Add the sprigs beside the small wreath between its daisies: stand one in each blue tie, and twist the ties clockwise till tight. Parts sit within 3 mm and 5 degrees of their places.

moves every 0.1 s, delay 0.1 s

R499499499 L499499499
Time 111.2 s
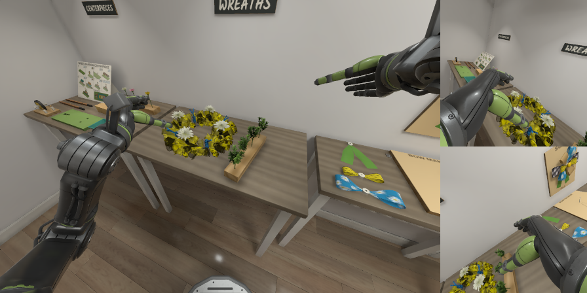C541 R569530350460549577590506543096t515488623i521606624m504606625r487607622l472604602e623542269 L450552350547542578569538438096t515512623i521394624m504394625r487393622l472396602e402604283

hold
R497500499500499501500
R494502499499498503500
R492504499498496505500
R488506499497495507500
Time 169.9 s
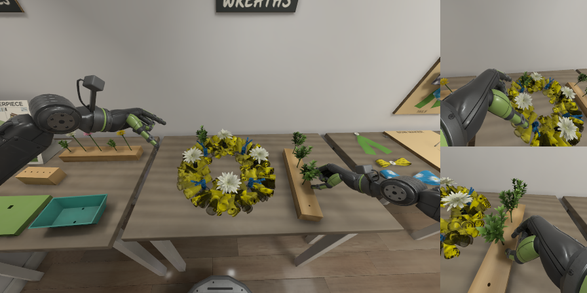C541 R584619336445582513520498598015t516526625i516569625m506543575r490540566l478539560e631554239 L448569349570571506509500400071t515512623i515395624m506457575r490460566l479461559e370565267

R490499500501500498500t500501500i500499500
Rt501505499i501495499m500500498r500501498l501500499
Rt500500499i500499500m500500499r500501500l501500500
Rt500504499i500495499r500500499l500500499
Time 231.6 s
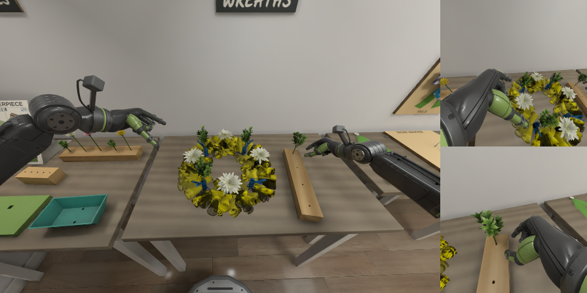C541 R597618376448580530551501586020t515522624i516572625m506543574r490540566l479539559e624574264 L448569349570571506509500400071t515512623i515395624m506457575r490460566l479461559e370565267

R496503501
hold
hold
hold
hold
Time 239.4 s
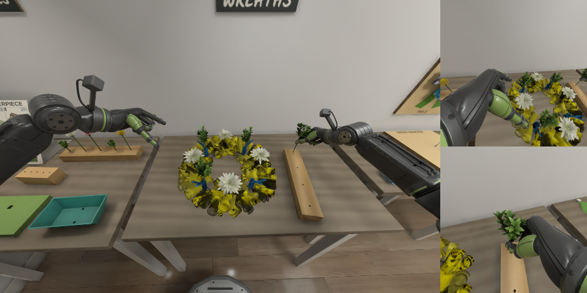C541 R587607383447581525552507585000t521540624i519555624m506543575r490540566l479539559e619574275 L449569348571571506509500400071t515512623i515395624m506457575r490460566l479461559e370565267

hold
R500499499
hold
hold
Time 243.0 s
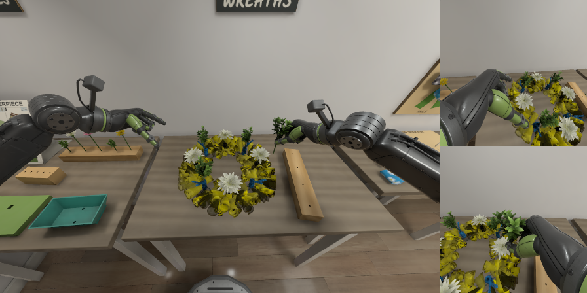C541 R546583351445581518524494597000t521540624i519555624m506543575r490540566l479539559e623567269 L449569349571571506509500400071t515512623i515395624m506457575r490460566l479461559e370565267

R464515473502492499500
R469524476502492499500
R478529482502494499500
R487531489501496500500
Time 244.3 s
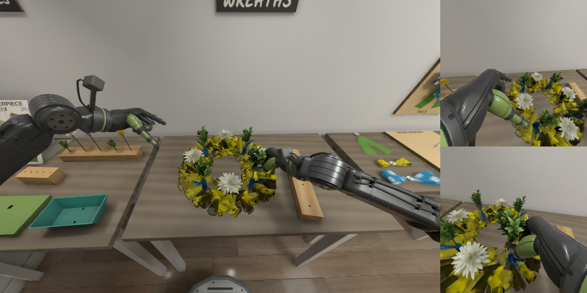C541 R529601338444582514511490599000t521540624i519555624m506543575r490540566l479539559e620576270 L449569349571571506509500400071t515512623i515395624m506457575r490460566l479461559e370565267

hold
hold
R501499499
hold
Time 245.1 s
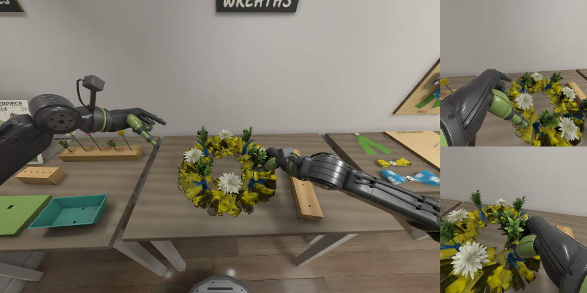C541 R529601338444582514511490599000t521540624i519555624m506543575r490540566l479539559e621576270 L449569349571571506509500400071t515512623i515395624m506457575r490460566l479461559e370565267

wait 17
R501500499
R502501499499500500500
R502503499499500501500
R501504499
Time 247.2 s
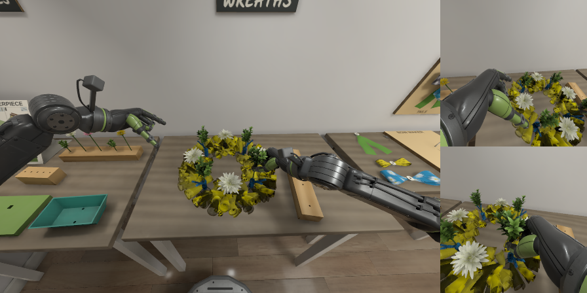C541 R530602338444582514511491599000t521540624i519555624m506543575r490540566l479539559e621576270 L449569349571571506509500400071t515512623i515395624m506457575r490460566l479461559e370565267

R500505499
R500505499
R500505499
R500504499
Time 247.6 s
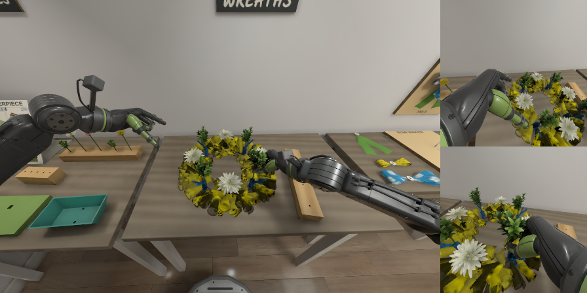C541 R530604338443581513511491599000t521540624i519555624m506543575r490540566l479539559e621577269 L449569349571571506509500400071t515512623i515395624m506457575r490460566l479461559e370565267

R500504499
R500505499
R500505499
R501505499
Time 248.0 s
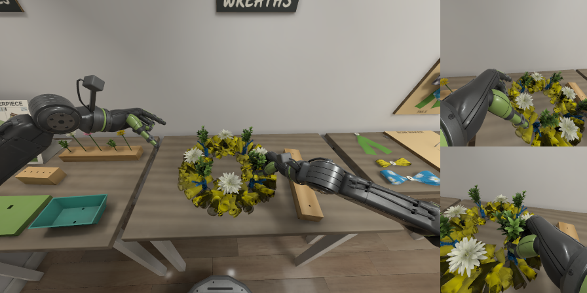C541 R530606338443581513511491599000t521540624i519555624m506543575r490540566l479539559e621578268 L449569349571571506509500400071t515512623i515395624m506457575r490460566l479461559e370565267

R501505499
R500504499
R500504498
R500505499
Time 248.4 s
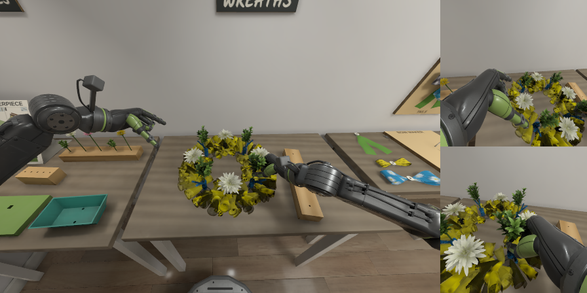C541 R530609338443581513511491599000t521540624i519555624m506543575r490540566l479539559e621579268 L449569349571571506509500400071t515512623i515395624m506457575r490460566l479461559e370565267

R500505499
R500504499
R500504499
R500505499
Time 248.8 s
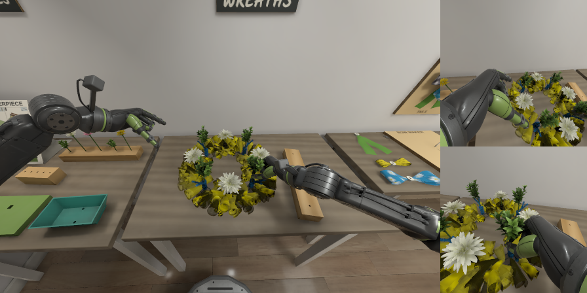C541 R530611338443581513511491599000t521540624i519555624m506543575r490540566l479539559e620580267 L449569349571571506509500400071t515512623i515395624m506457575r490460566l479461559e370565267

R501505499
R501505499
R501504500
R500504500
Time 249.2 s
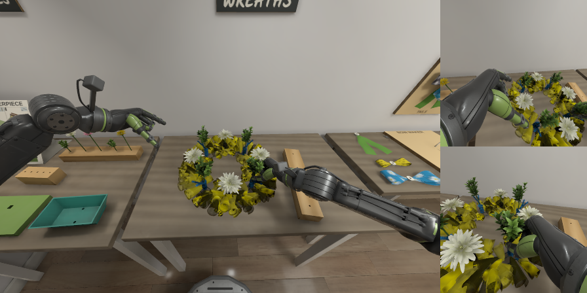C541 R530614338443581513511491599000t521540624i519555624m506543575r490540566l479539559e620581267 L449569349571571506509500400071t515512623i515395624m506457575r490460566l479461559e370565267

R500504499
R500498499
hold
hold
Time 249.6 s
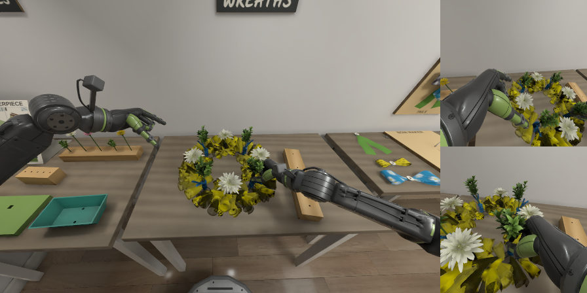C541 R530615338443581513511491599000t522540624i519555624m506543575r490540566l479539559e620581267 L449569349571571506509500400071t515512623i515395624m506457575r490460566l479461559e370565267

hold
hold
hold
hold
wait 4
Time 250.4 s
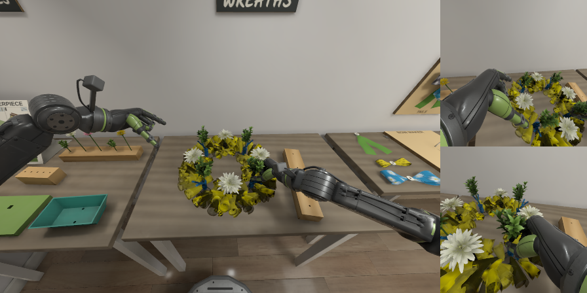C541 R530615338443581513511491599000t522540624i519555624m506543575r490540566l479539559e620581267 L449569349571571506509500400071t515512623i515395624m506457575r490460566l479461559e370565267

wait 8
R501499498t501502499i500498499
R502498498t500501500i500499500
R502497499t500499500i500501500
R502497499t500497500i500503500
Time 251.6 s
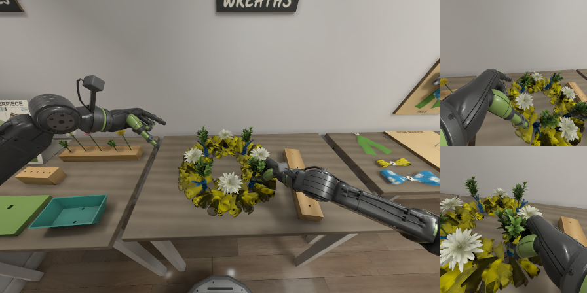C541 R530614338443581513511491599000t522540624i519556624m506543575r490540566l479539559e620581267 L449569349571571506509500400071t515512623i515395624m506457575r490460566l479461559e370565267

R505496498t499493500i500506500
R509493497t497484500i499515501
R516487496t495486501i498512502
R522480497t495490500i497508501
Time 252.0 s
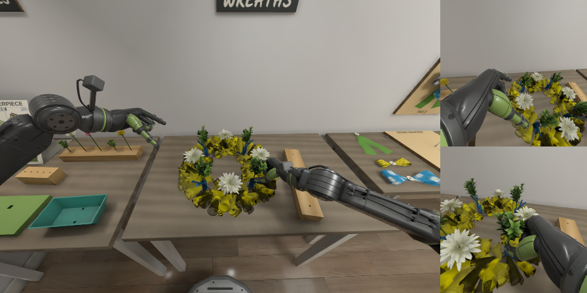C541 R533612337444581513511491599010t520529624i518566625m506543575r490540566l479539559e622579265 L449569349571571506509500400071t515512623i515395624m506457575r490460566l479461559e370565267

R523471504499499502500t496496500i498503500
R520466512498498504500
R514464520498497506500i499501500
R507464526497496507500
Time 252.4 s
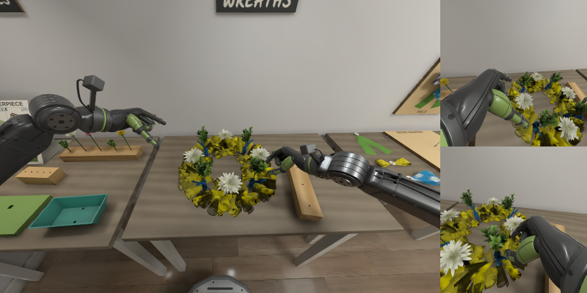C541 R542600341440579511509493599019t516523624i516571625m506543575r490540566l479539559e626570260 L449569349571571506509500400071t515512623i515395624m506457575r490460566l479461559e370565267

R504465528497496507500
R504466526497497507500
R503472521498498506500t499500500
R502479515498498505500
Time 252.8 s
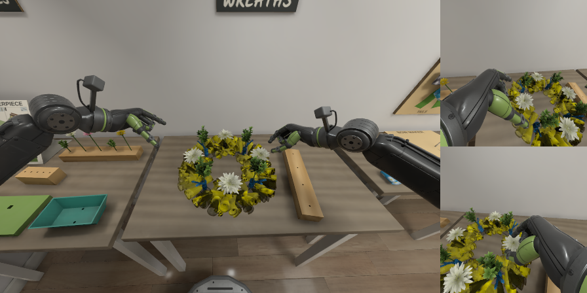C541 R544585353432573504504499600020t516522624i515571625m506543575r490540566l479539559e624568267 L449569349571571506509500400071t515512623i515395624m506457575r490460566l479461559e370565267

R501488507
R501496501
hold
hold
hold
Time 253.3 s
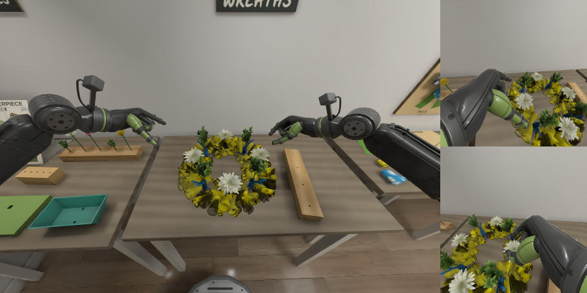C541 R544581356429571502503500600020t515522624i515571625m506543575r490540566l479539559e622568271 L449569348571571506509500400071t515512623i515395624m506457575r490460566l479461559e370565267

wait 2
B499500500
B492498501
R500499499 B479493503
B464489504
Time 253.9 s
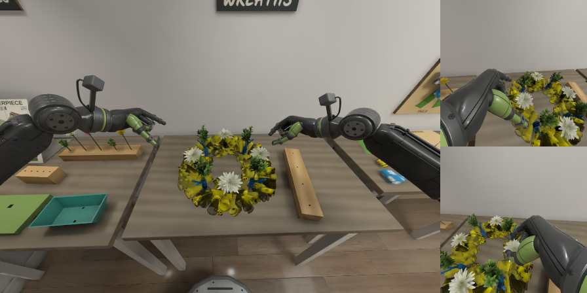C541 R544581355430571502503501600020t515522624i515571625m506543575r490540566l479539559e622568270 L449569348571571506509499400071t515512623i515395624m506457575r490460566l479461559e370565266

B453486505
B447484506
B447484506
B453486505
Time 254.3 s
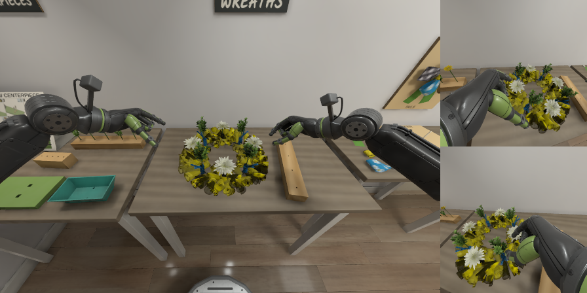C541 R544580355429571502503500600020t515522624i515571625m506543575r490540566l479539559e622568273 L448568348570571507509500400071t515512623i515395624m506457575r490460566l479461559e369565270

B464489504
B477493503
hold
hold
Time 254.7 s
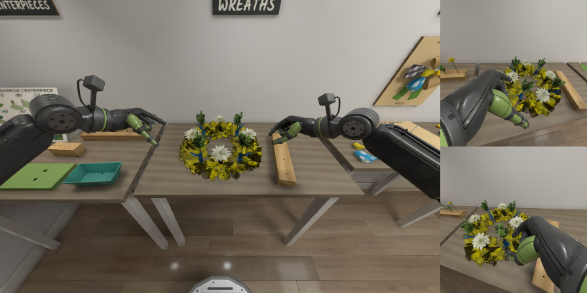C540 R544581357429571502503500600020t515522624i515571625m506543575r490540566l479539559e621568274 L448568349570571507509500400071t515512623i515395624m506457575r490460566l479461559e369565270

B500500500
hold
hold
hold
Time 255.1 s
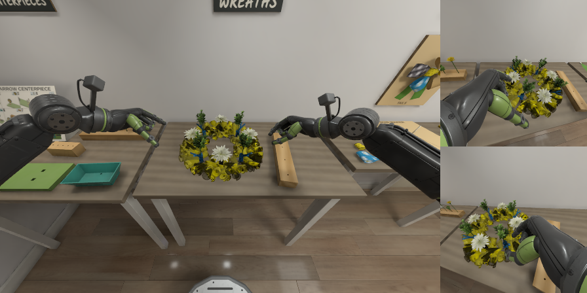C541 R544581356429571502503500600020t515522624i515571625m506543575r490540566l479539559e622568270 L449569348571571506509499400071t515512623i515395624m506457575r490460566l479461559e370565266

hold
hold
hold
hold
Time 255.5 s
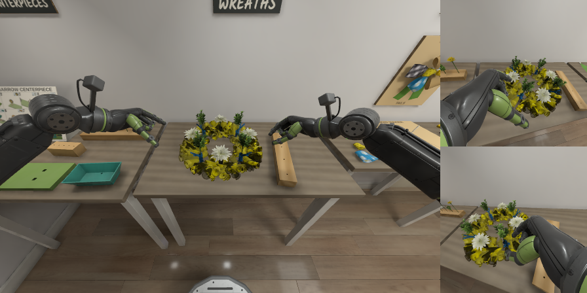C541 R544581356429571502503500600020t515522624i515571625m506543575r490540566l479539559e622568271 L449569349571571506509500400071t515512623i515395624m506457575r490460566l479461559e370565267

hold
hold
hold
hold
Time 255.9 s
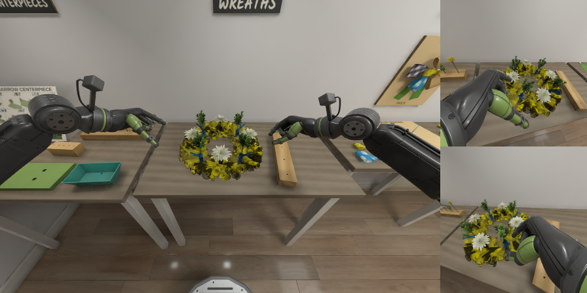C541 R544581356429571502503500600020t515522624i515571625m506543575r490540566l479539559e622568271 L449569348571571506509500400071t515512623i515395624m506457575r490460566l479461559e370565267

hold
hold
hold
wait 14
R496511504510492499500t500504500i500495500 L505513507509508501500t500491502i500515502
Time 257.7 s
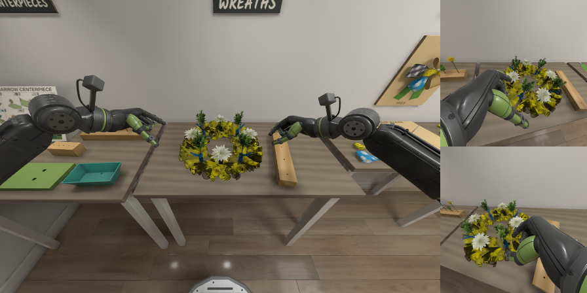C541 R544581356429571502503500600020t515522624i515571625m506543575r490540566l479539559e622568271 L449569348571571506509500400071t515512623i515395624m506457575r490460566l479461559e370565267

R492522509520483498500 L510528515518516502500t500488502i500517502
R491526510522481498500t500504500i500495500 L512535518522519502500t500488501i500515501
R492523510522483498500t500503500i500496500e489529504 L512534518523520502500t500489500i500511500
R491523509521483498500t500501500m500500499e482540505 L512534518523520503500t500491500i500511500e516535511
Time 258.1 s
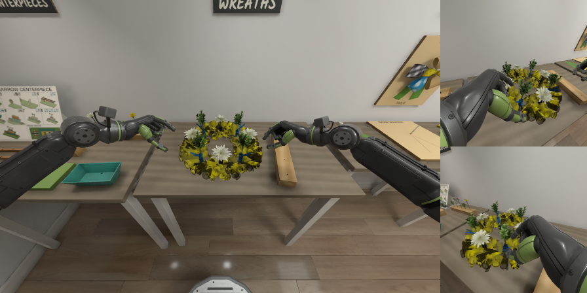C541 R541590360430571505480474595013t515526624i515567625m506543575r490540566l479539559e620574271 L453580355570570508486525404050t515500625i515412626m506457574r490460566l479461559e371571267

R491523508521483498500t501506499i501493498m500500497r500501498l500500498e476545507 L512534518523519503500t500490500i500511500e527550515
R492523508521483498500t500501500i500498500m500501500r500501500l500500501e473541508 L512534517523519503500t500490500i500511500e539559516
R490525507522482498500t500505499i500495499m500500499r500500499l500500499e471535510 L514535514523520503500t500491500i500512500e545554516
R489524505522483498500t499499500i499501500m500500502r500500501l500500501 L515533511522519503500t500492500i500512500e542538517
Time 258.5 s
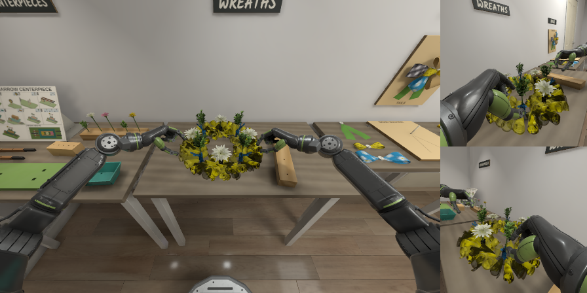C541 R537600364430571509457448574008t515530624i516562625m506543573r490541565l479539559e611592274 L458596363571570511459553426032t515488625i515426626m506457574r490460566l479461559e383592273

R491518503517487498500t499499501i499503501m500500501 L512525506516514502500t500491500i500506500
R493511501512491498500t500498501 L508514502510509502500t500490500i500504500
R496504499506495499500 L503505500506504502500t500489500
R499501498502498499500 L501500499t500492498i501510497m500500499r500500499
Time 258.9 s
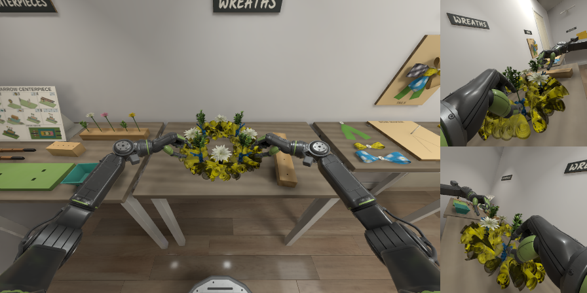C541 R533608365429569512445435552010t515529624i515565626m506543574r490540566l478539559e601601278 L463605366571569512445565447017t515477625i515434626m506457574r490460566l479461559e396603278

Ri500500499 Lt500495499i500501499m500499500r499500500
L500499499500500500500i500499500r500500501
Lr500500501
hold
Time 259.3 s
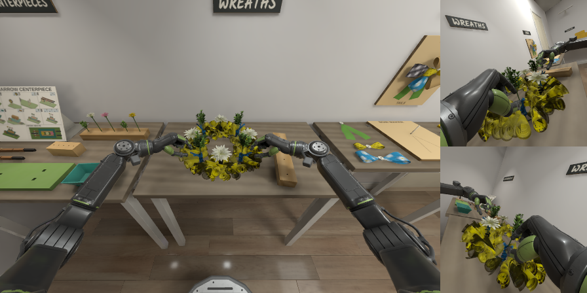C541 R533608365429570512444435551010t515529624i515564625m506544574r490540566l478539559e600601278 L463606366571569513445566448010t515471624i515436625m506456574r490460566l479461559e397603278

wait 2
R492506503t500505500i500497501 L507509502t500496500i500504500
R485513506500499501500 L513518506499500500500
R486513507t500505500i501496500 L513518507t499496500i500505500
R492509506t500505500i501493500 L509511506t500497500i501505500
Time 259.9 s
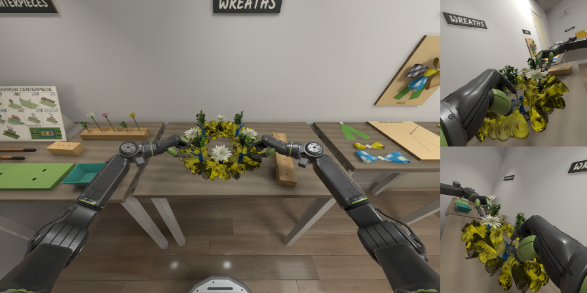C541 R530611367429569511444434551006t515532624i515563626m506544574r490540566l478539559e597603280 L466610368571569512445565448006t515468624i515438625m506456574r490460566l479461559e400605280

R495505504t500504500i501494500 L505506503500500501500t500497500i501505500
R497503501t500504500i501494500 L503503501t500497500i501505500
Rt500505500i501493499 Lt500497500i500505500
R500500499498502500500 L500499500501501500500t500497500i500505500
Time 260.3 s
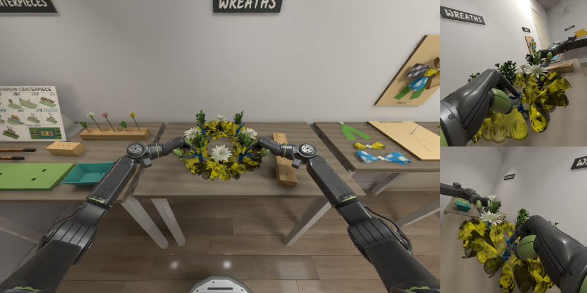C541 R527614369429569511444434550000t515537624i516556626m506543574r490540566l478539559e594604282 L468614370570570512445565448000t515465624i516444626m506456574r490460566l479461559e403606281

R500499500490510502500t500501499i500497499 L500498500508507501500t500496500i500502500
R500499500480519503500t500505498i500495498m500500498r500500499l501500499e522489489 L500499499514514502500t500499500i501503499r500500499
R500499499476523504500t501506497i501495498m500500497r500500497l501500497 L500499499516517503500t500496499i501506498m500501498r500500497l500500498
R500499499479521504500m500500497 L500499499515515502500m500500497
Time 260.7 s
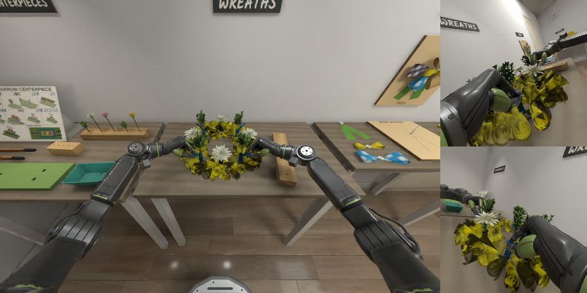C541 R527615369429570510454443568000t515538624i516553625m506544574r490540566l478539559e599602279 L468614370571570512439569461000t515463625i517448626m506456574r490460566l479461559e406605285

R500499499483517503500t501506498m500500497r500500497 L500499498512512502500i500501499m500500497r500500497l500500497
R500499498484515503500i501495498m500500497r500500497l500500498 L500499498511510502500m500500497r500500497
R499499498484515503500m500500497l500500498e513476504 L500499499511510502500t501495498m500500497r500499498l501499498
R499499498483516503500t501506498i500494498m500500497r500500497l500501498 L500499499509510502500m500500497r500499498
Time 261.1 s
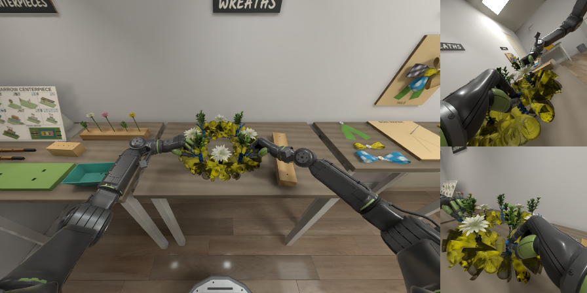C541 R527615369429569511478464591000t515540624i517552625m506544570r490540562l479539556e607593278 L468613370571570512431572488000t515463625i517449625m506456571r490460563l478461556e410602291

R499499498481518503500m500500497r500501498l501501498 L500499499505506501500
R499499498480520504500
R500499499479521504500t503506499m500501498r500501498l500501498
R499500499474525504500
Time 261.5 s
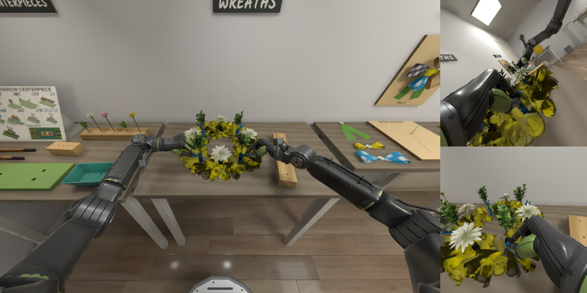C541 R527615369429569511505490599000t514540623i516553625m506544566r490541559l479540554e608589279 L468613370571570512430571501000t516464624i517449625m506456568r490459561l479460555e412599294

R499500499467531505500
R499500498463535506500m500500499r500501499e476496528
R499500498462537506500
R498500498462537506500
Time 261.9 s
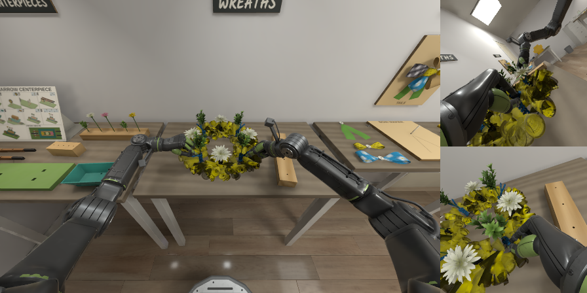C541 R528615369429569511546535581000t514540624i517552625m506545565r490541558l478541552e601590287 L468613370571570512430571501000t516464624i517450625m506456568r490459561l479460555e412599294

R498499498461536507500
R498499498471526505500
R497499499486511502500
hold
